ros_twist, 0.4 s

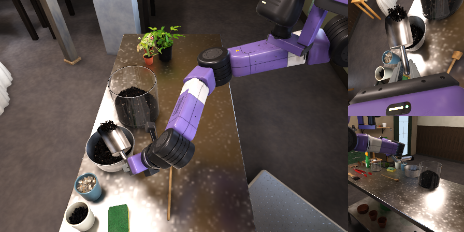R 582 631 167, 56 22 -79, -8 -94 -32, 21. Camera 213 772 837, 48 -44 -76, -68 -73 -1

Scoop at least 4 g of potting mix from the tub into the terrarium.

twist: {linear: {x: 0.096, y: -0.068, z: 0.162}, angular: {x: -0.54, y: 0.34, z: -0.53}}
gripper: {position: 0.000}
